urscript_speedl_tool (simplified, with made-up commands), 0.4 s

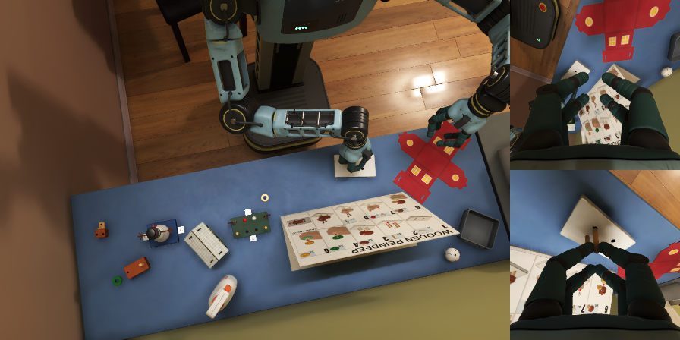R 312 1060 218, 26 93 -26, 76 -3 65, 3, tips 19 -7 131, 19 12 131, -19 6 130, -19 -6 130. L 493 901 262, -18 96 -20, 68 -3 -74, 17, tips 18 17 131, 19 -16 131, -19 -17 131, -19 16 131. Base. Camera 1869, 0 98 18, 100 0 0

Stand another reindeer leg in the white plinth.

right: speedl(in_tool([0.008, 0.000, 0.018, 0.00, 0.00, 0.00]), a=5)
right: rq_move(255)
right: set_thumb([0.000, 0.000, 0.000])
right: set_index([0.000, 0.000, 0.000])
right: set_middle([0.000, 0.000, 0.000])
right: set_ring([0.000, 0.000, 0.000])
left: speedl(in_tool([0.000, 0.000, 0.000, 0.00, 0.00, 0.00]), a=5)
left: rq_move(217)
left: set_thumb([0.000, 0.000, 0.000])
left: set_index([0.000, 0.000, 0.000])
left: set_middle([0.000, 0.000, 0.000])
left: set_ring([0.000, 0.000, 0.000])
set_base([0.000, 0.000, 0.000])
